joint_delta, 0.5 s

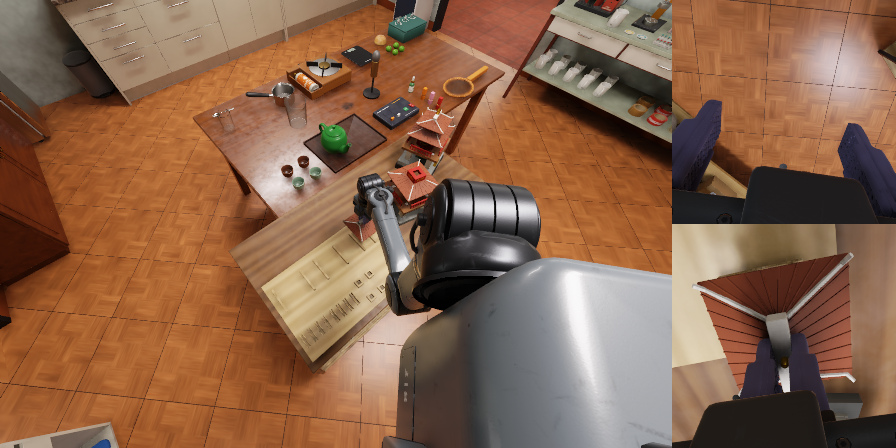R joints -2 -2 72 89 -10 -85 -110, 160 -603 934, 0 -2 -100, 75 -66 1, 13. L joints -1 -4 43 111 -7 -107 -36, 321 480 1068, 0 0 -100, 0 -100 0, 94. Torso joints 696. Base. Head -80 60. Camera 172 -65 1812, 9 -49 -87, -98 -18 0

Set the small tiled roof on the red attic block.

R512566470508592488627487 B500500500 E501500
